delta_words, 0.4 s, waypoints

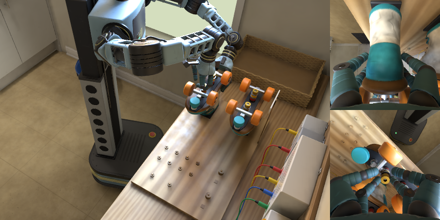R 162 853 891, -8 100 -2, -20 0 98, 22, tips 19 -19 109, 19 19 109, -19 17 134, -19 -16 133. L 244 962 1005, -42 57 -70, 86 0 -51, 66, tips 19 41 131, 19 -41 131, -19 -42 131, -19 42 131. Base. Camera 1118, 2 75 66, 100 -2 0

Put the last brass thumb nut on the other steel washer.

R right 1 down 1 away 11 tipaway 1 cw 38 open 1t500500500i500500500m500495499r500505498 L right 0 tipaway 0 close 15t500471494i501543487m501543487r502458488 B500500500
